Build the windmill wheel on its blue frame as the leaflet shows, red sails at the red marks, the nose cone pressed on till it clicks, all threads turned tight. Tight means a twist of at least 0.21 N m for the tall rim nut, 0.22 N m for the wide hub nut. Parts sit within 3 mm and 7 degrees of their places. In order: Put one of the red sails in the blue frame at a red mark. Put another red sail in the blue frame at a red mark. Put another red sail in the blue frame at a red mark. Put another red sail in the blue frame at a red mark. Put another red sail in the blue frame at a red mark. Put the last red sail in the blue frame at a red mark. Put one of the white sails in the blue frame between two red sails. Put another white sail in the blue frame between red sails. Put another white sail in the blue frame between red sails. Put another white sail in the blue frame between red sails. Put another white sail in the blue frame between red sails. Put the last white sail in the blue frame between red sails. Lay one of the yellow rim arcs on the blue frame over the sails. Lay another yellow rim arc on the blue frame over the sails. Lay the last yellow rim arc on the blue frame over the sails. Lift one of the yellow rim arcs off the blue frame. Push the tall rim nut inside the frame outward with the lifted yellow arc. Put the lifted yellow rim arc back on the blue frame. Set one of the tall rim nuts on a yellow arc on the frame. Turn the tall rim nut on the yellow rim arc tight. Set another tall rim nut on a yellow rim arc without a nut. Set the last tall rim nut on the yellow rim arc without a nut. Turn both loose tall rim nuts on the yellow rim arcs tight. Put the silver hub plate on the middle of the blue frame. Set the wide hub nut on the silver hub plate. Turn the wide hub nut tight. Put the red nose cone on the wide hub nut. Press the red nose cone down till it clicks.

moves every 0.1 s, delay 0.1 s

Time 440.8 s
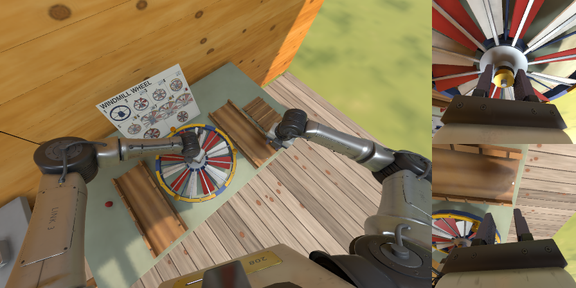C569 R565655309500600500583500444037e636607268 L476677299500600500596500471041e411592269 E485569

L500500500500440500500
L500500500500440501500
L499501499500440501500
L500500500500440501500e497513493
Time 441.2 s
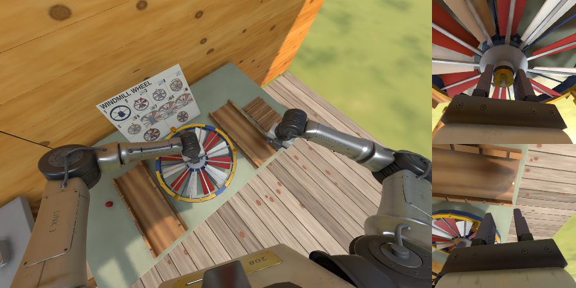C569 R565655309500600500583500444037e636607268 L476677299499600500590501544041e409596267 E485569

L500500500500441500500
L500500500500440500500
L500501500500440500500
L500500500500440500500e499514493
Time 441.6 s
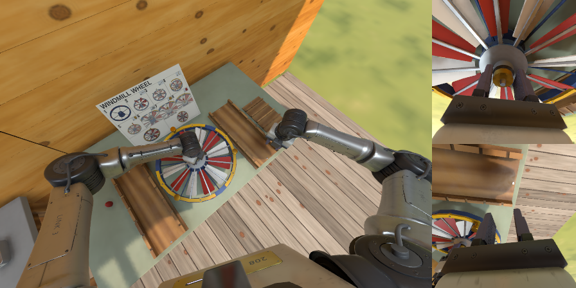C569 R565655309500600500583500444037e636607268 L476677299499600499527501596041e408602264 E485569

L500500500500440500500
L500500500500440500500
L500501499499441500500
L501500500499441500500e501514491
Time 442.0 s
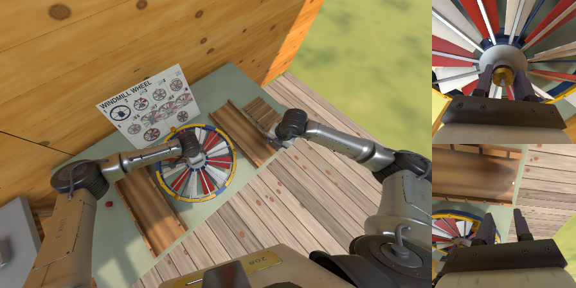C569 R565655309500600500583500444037e636607268 L476677299500600499437501578041e408610259 E485569

L500500501500440501500
L500500501500440501500
L500501499500440500500
L500500499500440500500e502517489
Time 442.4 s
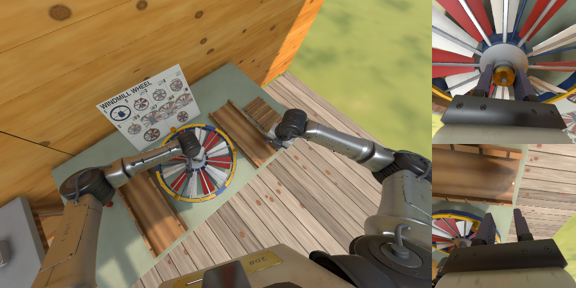C569 R565655309500600500583500444037e636607268 L476677299500600499401500515041e408615256 E485569

L500500500500440500500
L500500501500441501500
L500500500500440501500
L500501499500440500500e507517488
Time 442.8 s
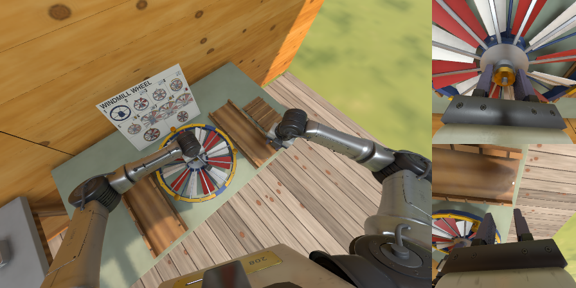C569 R565655309500600500583500444037e636607268 L476677299500600499423500436041e410622252 E485569

L500500500500440500500
L500500501500444500500
L500500500500464500500
hold
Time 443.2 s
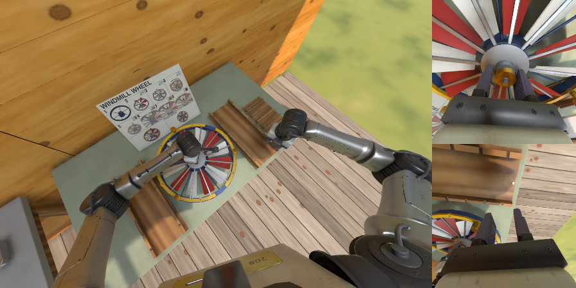C569 R565655309500600500583500444037e636607268 L476677299501600500496500400041e414631245 E485569

L499500500500498501500
hold
hold
L501500500500500500460
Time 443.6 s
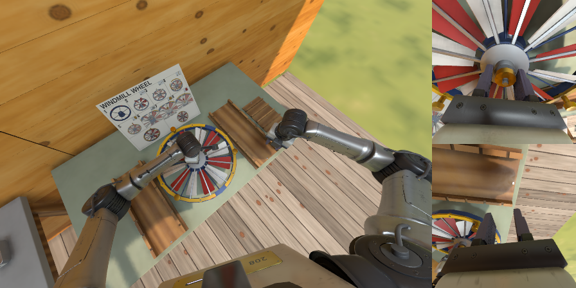C569 R565655309500600500583500444037e636607268 L476677299500600500498500400041e414631245 E485569

hold
hold
hold
hold
hold
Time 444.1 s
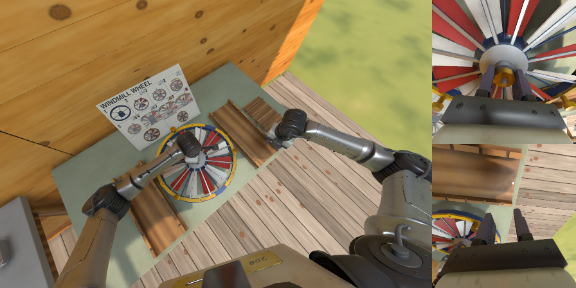C569 R565655309500600500583500444037e636607268 L476677298500600499498499400035e414631245 E485569

L500500502501504499500
L500500502501523499500
L500500502501545500500e491483512
L500500502501557500500
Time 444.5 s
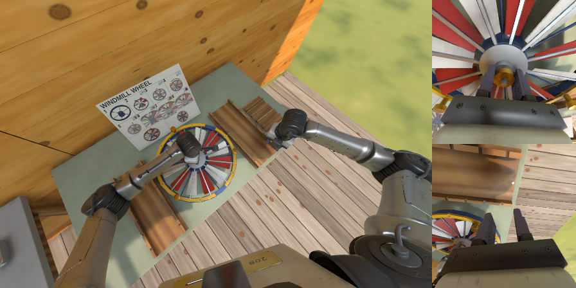C569 R565655309500600500583500444037e636607268 L476677298501600499478500402034e412628247 E485569

L500500501500560499500
L500500501500560499500
L500500501501560499500e494480514
L500500501501560499500
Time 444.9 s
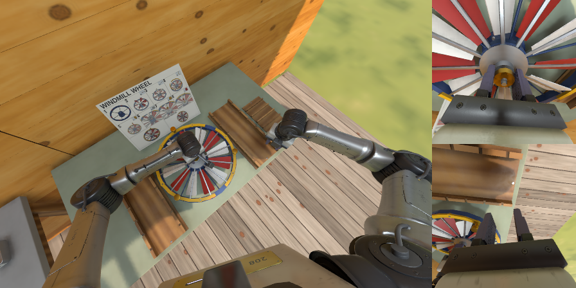C569 R565655309500600500583500444037e636607268 L476677298500600499419500442034e410623251 E485569

L500500501500559499500
L500500501500559500500
L500500501500560500500e497481512
L500500501500560499500
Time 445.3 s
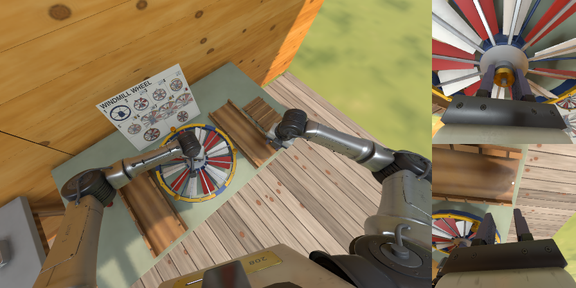C569 R565655309500600500583500444037e636607268 L476677299500600499405500531034e408613258 E485569

L499500501500560499500
L499500501500560499500
L499500501500560500500e501482511
L499500501500559500500
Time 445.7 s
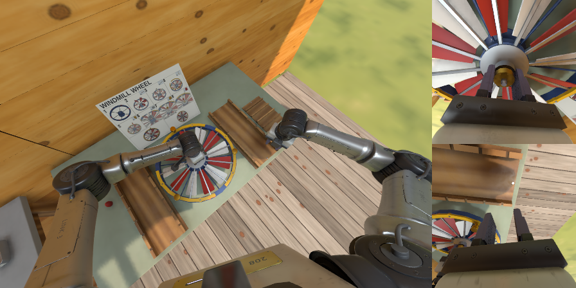C569 R565655309500600500583500444037e636607268 L476677299500600499460501592034e408607262 E485569

L499500501500559500500
L499500501500559500500
L499500502501560500500e502483509
L499500502501560499500
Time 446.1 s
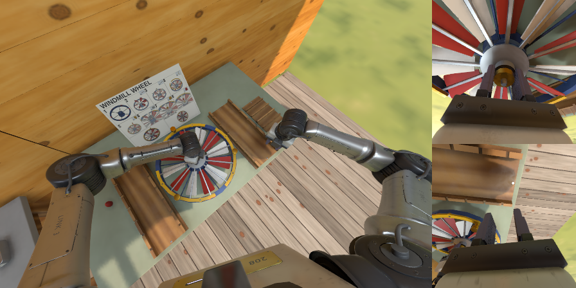C569 R565655309500600500583500444037e636607268 L476677298499600499540501591034e409600265 E485569

L499500502500560499500
L500500502500560500500
L501500501501560500500e505484509
L501500501501560500500
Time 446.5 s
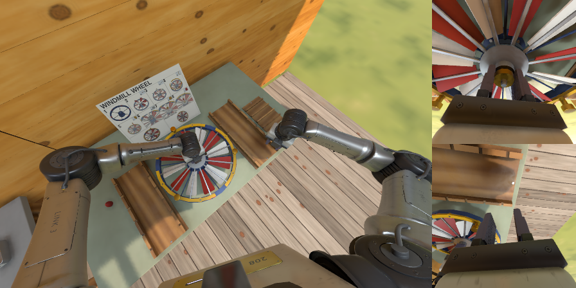C569 R565655309500600500583500444037e636607268 L476678299499600500591501541033e410596267 E485569

L501500501500559500500
L500500501500559499500
L500500501500556499500
L500500501500537499500
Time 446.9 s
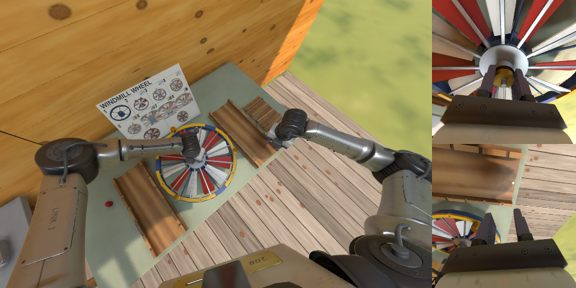C569 R565655309500600500583500444037e636607268 L476677299499600500587501451033e412589271 E485569

hold
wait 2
L500500501500500499510
L500500501500500499509
hold
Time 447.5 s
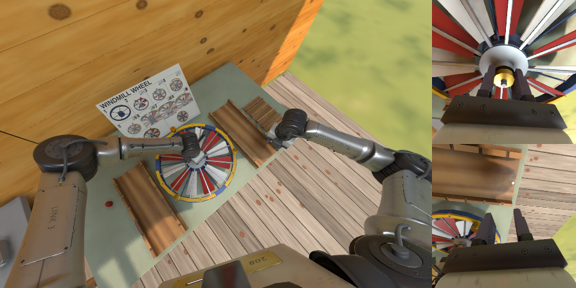C569 R565655309500600500583500444037e636607268 L476677299500600500574501432033e412589271 E485569

hold
hold
hold
L500500499500487500500
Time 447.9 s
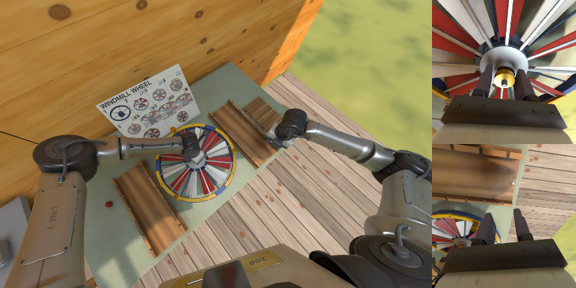C569 R565655309500600500583500444037e636607268 L476677299500600500574500432042e412589271 E485569

L500500500500464500500e499505498
L500500500500447500500
L500500500500440500500
L500500500499439501500
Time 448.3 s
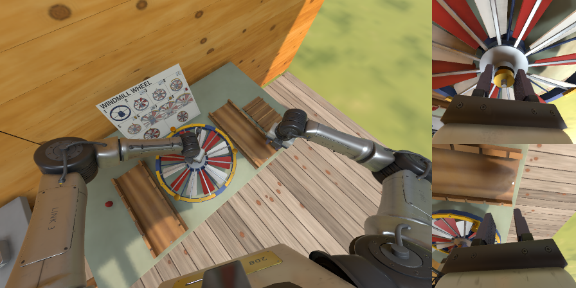C569 R565655309500600500583500444037e636607268 L476678299500600501598500479042e410592269 E485569

L500500500499439501500
L500500500500440500500e497512494
L499500500500440500500
L500500500500439500500
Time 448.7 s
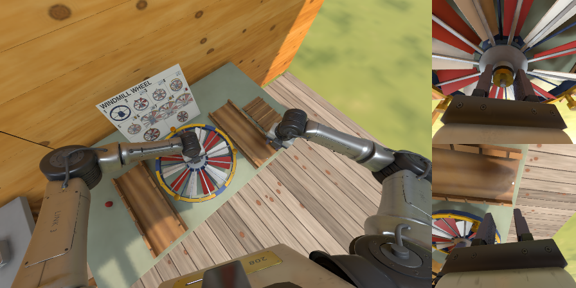C569 R565655309500600500583500444037e636607268 L476677299500600500580500560042e409598266 E485569

L500500500500439501500
L500501499500440501500
L500501500500440500500e499514492
L500500500500439500500
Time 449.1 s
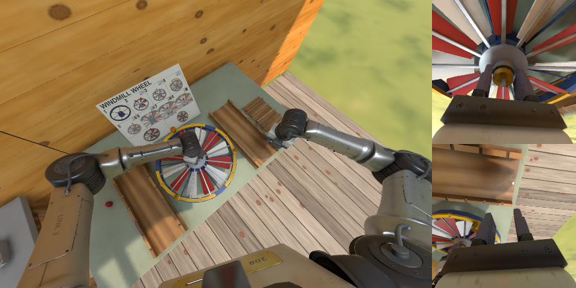C569 R565655309500600500583500444037e636607268 L476677299499600499517501598042e408603263 E485569

L500500500500439500500
L500501500499439500500
L500500500499440500500e500515491
L500500500500440501500
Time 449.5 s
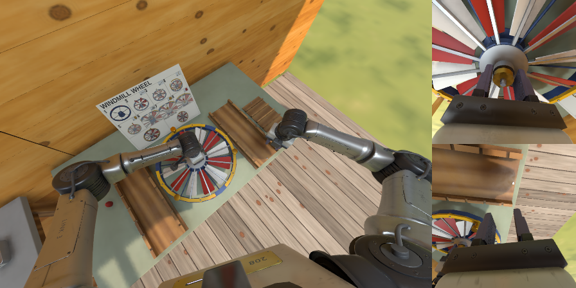C569 R565655309500600500583500444037e636607268 L476678299500600499429501570042e408611259 E485569

L500500500500440501500
L500501499500439500500
L500500500500439500500e502516489
L500500500500439501500
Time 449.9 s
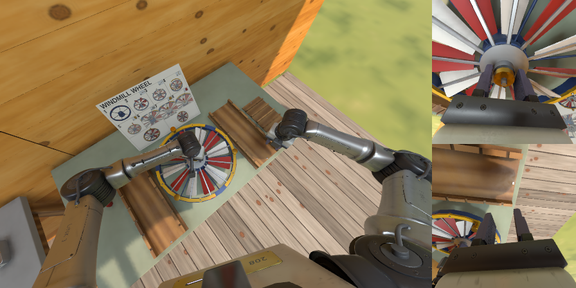C569 R565655309500600500583500444037e636607268 L476678299501600499400501492042e409618254 E485569

L500500501500440501500
L500500500500452500500
L500500500500475500500
L500500500
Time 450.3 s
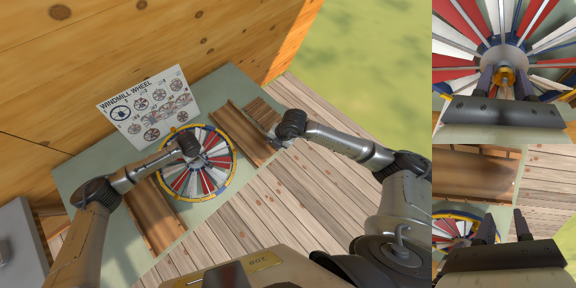C569 R565655309500600500583500444037e636607268 L476677299501600499432500427042e411624250 E485569

hold
hold
hold
L500500500500500500493
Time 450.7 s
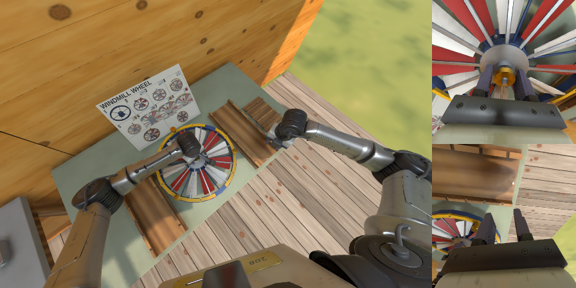C569 R565655309500600500583500444037e636607268 L476678299500600499433500426042e411624250 E485569

hold
hold
L500500500500500500493
hold
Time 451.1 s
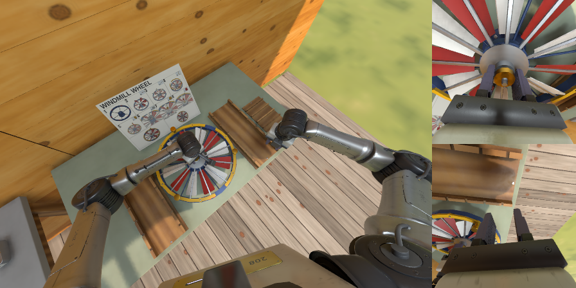C569 R565655309500600500583500444037e636607268 L476678299500600499433500426033e411624250 E485569

hold
L501500501500504500500
L501500501500524499493e497490507
L501500500500545499504
L501500500500557499500
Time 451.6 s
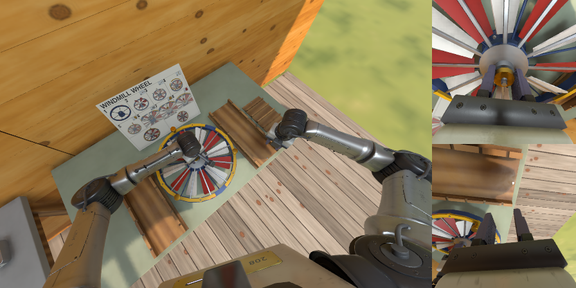C569 R565655309500600500583500444037e636607268 L476678299500600499419500442033e410621252 E485569

L500500500500560499500
L500500500500560499500e496481512
L500500500500560499500
L500500500500560499500
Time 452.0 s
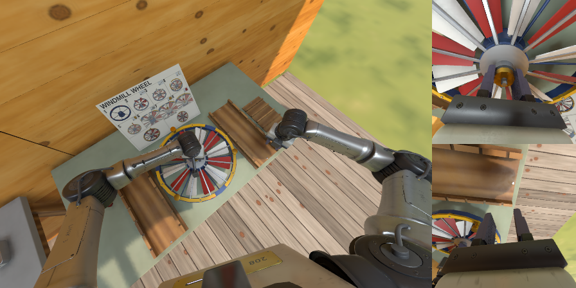C569 R565655309500600500583500444037e636607268 L476678299500600499401500511033e409616256 E485569

L499500500500560499500
L499500500500560499500e499482511
L499500500500560499500
L499500501500560499500
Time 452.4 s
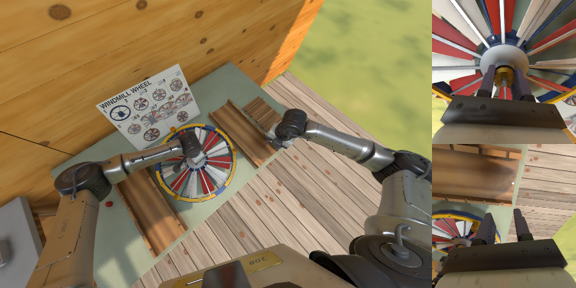C569 R565655309500600500583500444037e636607268 L476678299499600499443500582033e408609260 E485569

L499500501500559499500
L498500501500560500500e501483509
L498500502500560500500
L499500502500560500500
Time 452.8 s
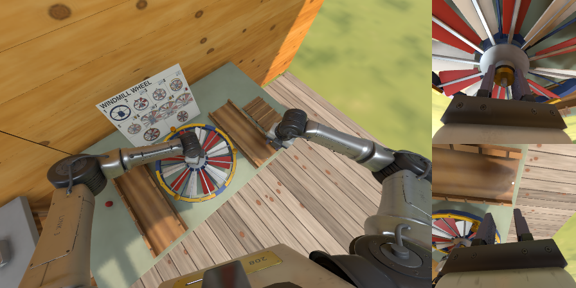C569 R565655309500600500583500444037e636607268 L477678298499600499523501597033e409602264 E485569

L499500502501560499500
L499500502501560499500e503484508
L499500503501558499500
L500500503501549500500
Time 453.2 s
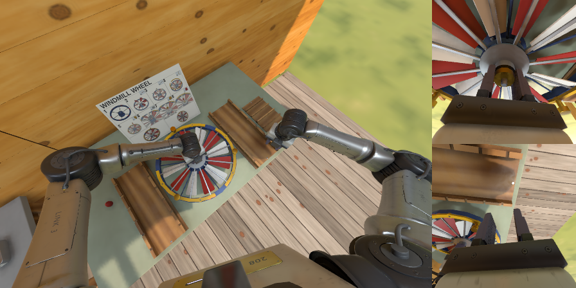C569 R565655309500600500583500444037e636607268 L476678298499600500588501547033e410596267 E485569

L500500503501538500500
L500500503501532500500
L500500503501531499500
L501500503501532499500
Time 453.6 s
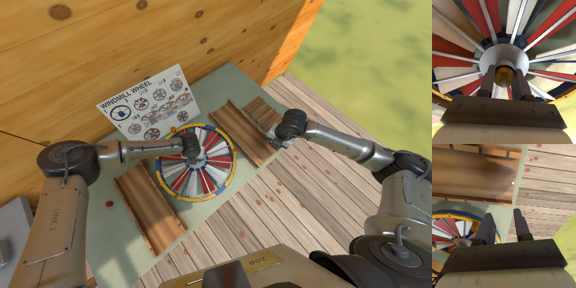C569 R565655309500600500583500444037e636607268 L476678298499600500599501485033e411592270 E485569

L501500503501532500500
L501500502500532500500
L500500501500530500504
L500500500500520500504e502493503
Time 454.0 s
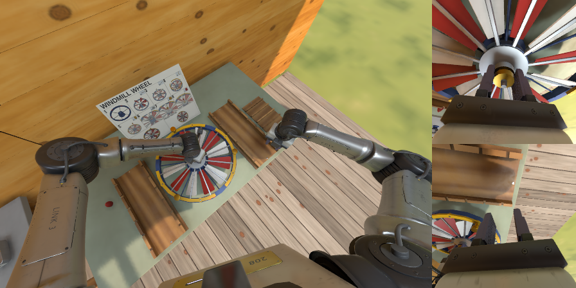C569 R565655309500600500583500444037e636607268 L476678299500600500586500450036e412590270 E485569

hold
hold
L499499500500501500500
hold
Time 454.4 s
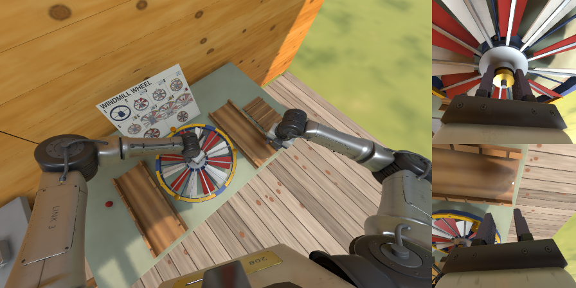C569 R565655309500600500583500444037e636607268 L476678299500600500576500435035e412589271 E485569

hold
hold
L500499500500510500500
L500499500500520500500
L500500500500525499500
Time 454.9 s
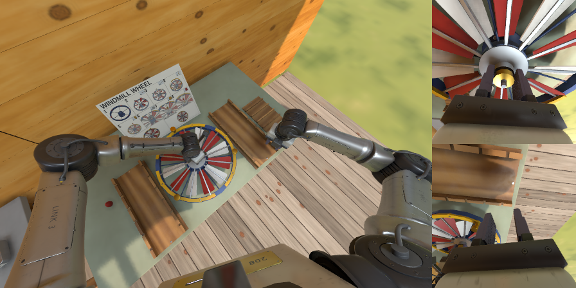C569 R565655309500600500583500444037e636607268 L476678299500600500571500429036e412588271 E485569

L500500501500523499500
L499500501500515500504
L500500501500506500500
L499500501500501500504
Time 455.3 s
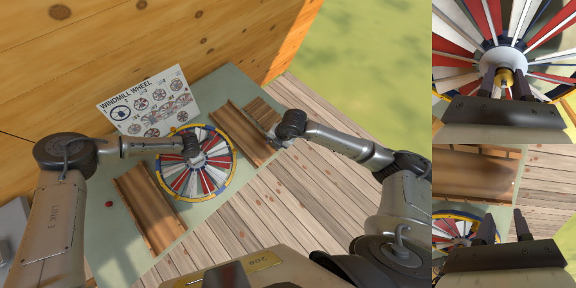C569 R565655309500600500583500444037e636607268 L476678299500600500550500413033e413587272 E485569

hold
hold
hold
L499500501500500500512
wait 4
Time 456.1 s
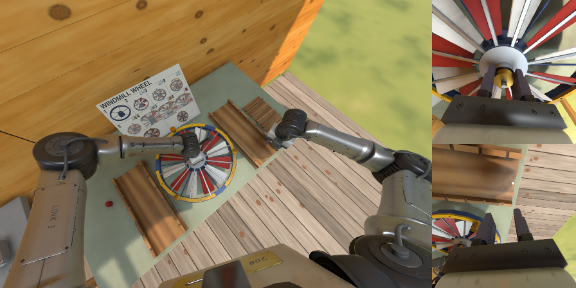C569 R565655309500600500583500444037e636607268 L476678299500600500549500413040e413587272 E485569

hold
L501497499
L500492499
L496485498500499500500
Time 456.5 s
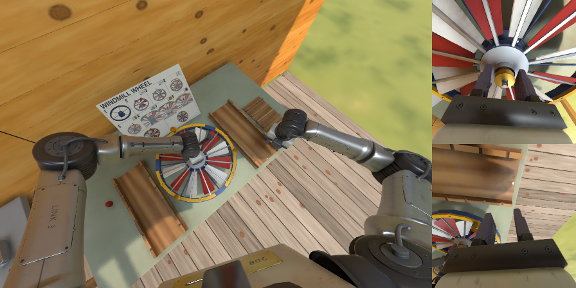C569 R565655309500600500583500444037e636607268 L476677299500600500549500413045e413586272 E485569

L489479495500496500500
L477478489500490500500
L462483482500484500500e463484481
L450490476500479501500e455485473
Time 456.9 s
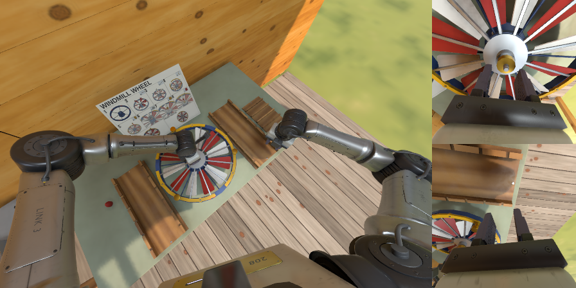C569 R565655309500600500583500444037e636607268 L472670297501600500555500416045e407582270 E485569

L444496473500477501500
L442499472500476500500
L442500471499475500500
L441500470499475500500
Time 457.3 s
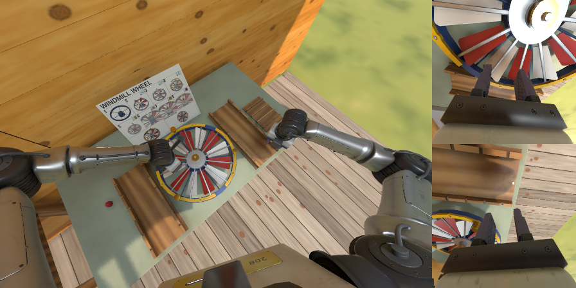C569 R565655309499600500583501444037e636607268 L447667285500600501581500441045e383577251 E485569

L441500471499476500500
L441500471500476500500
L442500472500475501500
L442500471500475501500e472501435
